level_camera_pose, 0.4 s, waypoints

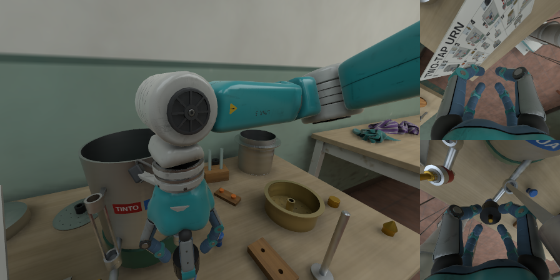R -37 240 164, 0 100 -1, 97 0 24, 43, tips 0 -28 123, 28 0 123, 0 28 123, -29 0 123. L -446 63 -34, 1 100 0, 91 -1 42, 30, tips 0 22 123, 22 0 123, 0 -22 123, -22 0 123. Base. Camera 395, 0 35 94, 100 0 0
R491560291500600499597500524043t500500500i500500500m500500500r500500500 L389516241501600500591499542030t500500500i500500500m500500500r500500500 B500500500

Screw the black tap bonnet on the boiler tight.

R498551291500600499597500524043i502500500 L389516242501600500591499542030
